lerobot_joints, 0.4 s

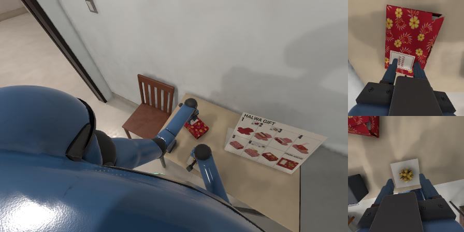R joints -42 -9 114 -8 -99 49, 340 -23 82, 17 -3 -99, -15 -99 0, 70. L joints -10 20 77 3 -87 -107, 584 111 69, 16 -8 -98, -87 45 -18, 45. Torso joints 733. Base. Camera 94 30 866, 49 23 -84, 42 -91 0
{"right_j1.pos": -41.8, "right_j2.pos": -8.6, "right_j3.pos": 114.1, "right_j4.pos": -7.7, "right_j5.pos": -99.2, "right_j6.pos": 48.5, "right_grip.pos": 75, "left_j1.pos": -10.4, "left_j2.pos": 19.7, "left_j3.pos": 77.0, "left_j4.pos": 3.1, "left_j5.pos": -87.1, "left_j6.pos": -106.9, "left_grip.pos": 48, "t1.pos": 733.3, "forward.pos": 0.0, "left.pos": 0.0, "turn_left.pos": 0.0}

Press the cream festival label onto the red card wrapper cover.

{"right_j1.pos": -34.6, "right_j2.pos": -6.1, "right_j3.pos": 111.5, "right_j4.pos": -1.7, "right_j5.pos": -93.8, "right_j6.pos": 46.0, "right_grip.pos": 32, "left_j1.pos": -12.7, "left_j2.pos": 24.1, "left_j3.pos": 70.7, "left_j4.pos": 2.8, "left_j5.pos": -90.4, "left_j6.pos": -104.5, "left_grip.pos": 38, "t1.pos": 733.3, "forward.pos": -0.2, "left.pos": 0.0, "turn_left.pos": 0.0}
